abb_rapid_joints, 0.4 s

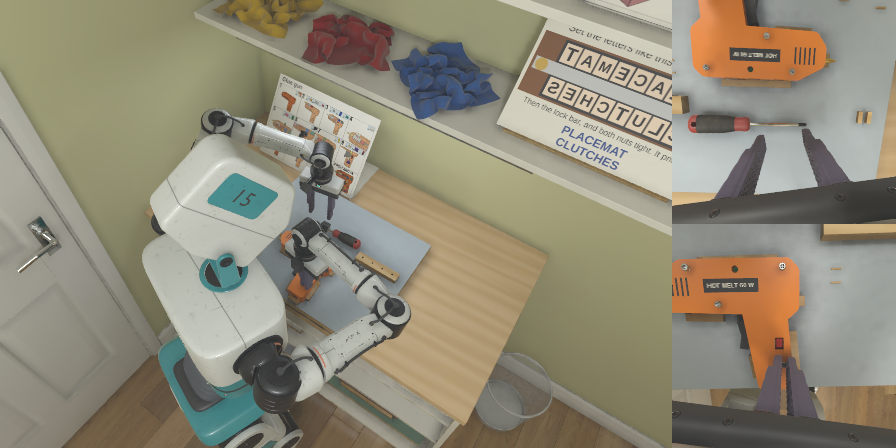R joints 79 2 -87 104 80 -95 90, 319 65 68, 0 1 -100, 18 -98 -1, 8. L joints 105 45 -114 93 -80 77 75, 499 256 88, 0 0 -100, -51 86 0, 55. Torso joints 376. Base. Camera -85 -565 1342, 38 48 -79, 82 -58 4
T_ROB_R: MoveAbsJ [79.5,2.4,-87.0,103.7,80.5,-94.5,90.2], vmax, fine, tool0;
T_ROB_R: g_MoveTo 7.9;
T_ROB_L: MoveAbsJ [104.8,44.9,-113.5,92.8,-80.0,76.7,75.1], vmax, fine, tool0;
T_ROB_L: g_MoveTo 55.0;
Set_torso [375.8];
Set_base [0.0,0.0,0.0];

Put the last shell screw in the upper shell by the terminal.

T_ROB_R: MoveAbsJ [79.5,1.9,-87.3,103.3,80.4,-94.8,90.7], vmax, fine, tool0;
T_ROB_R: g_MoveTo 22.9;
T_ROB_L: MoveAbsJ [104.8,44.9,-113.5,92.8,-80.0,76.7,75.0], vmax, fine, tool0;
